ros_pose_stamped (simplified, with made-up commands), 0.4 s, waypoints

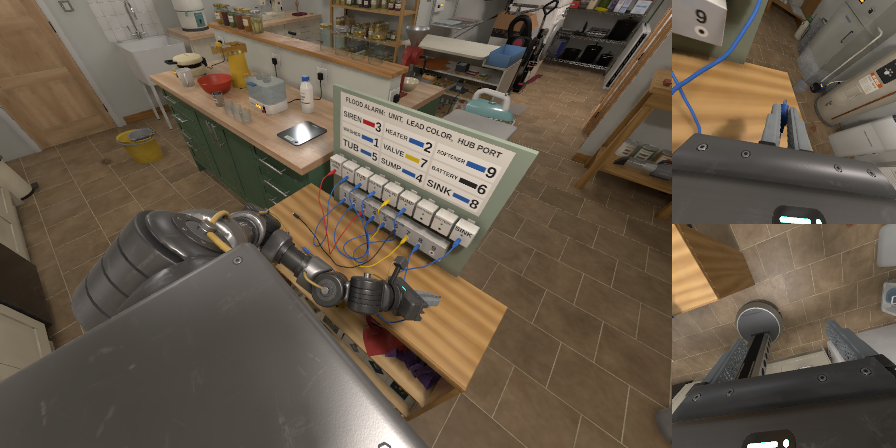R 391 -383 442, 0 0 -100, 0 -100 0, 110. L 489 120 135, 77 -46 -45, -32 -88 36, 11. Base. Head 48 47. Camera 103 59 745, 46 51 -73, 74 -67 0
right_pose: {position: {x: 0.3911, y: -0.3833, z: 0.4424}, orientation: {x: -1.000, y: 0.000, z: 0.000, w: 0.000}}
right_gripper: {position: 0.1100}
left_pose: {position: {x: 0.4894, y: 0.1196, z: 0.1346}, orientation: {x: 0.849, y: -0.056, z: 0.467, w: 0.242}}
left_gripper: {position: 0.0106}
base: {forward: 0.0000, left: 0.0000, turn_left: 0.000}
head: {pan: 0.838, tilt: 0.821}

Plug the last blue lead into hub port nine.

right_pose: {position: {x: 0.3913, y: -0.3831, z: 0.4421}, orientation: {x: -1.000, y: 0.000, z: 0.000, w: 0.000}}
left_pose: {position: {x: 0.5507, y: 0.2089, z: 0.1068}, orientation: {x: 0.858, y: 0.116, z: 0.451, w: 0.218}}
left_gripper: {position: 0.0054}
head: {pan: 0.835, tilt: 0.821}
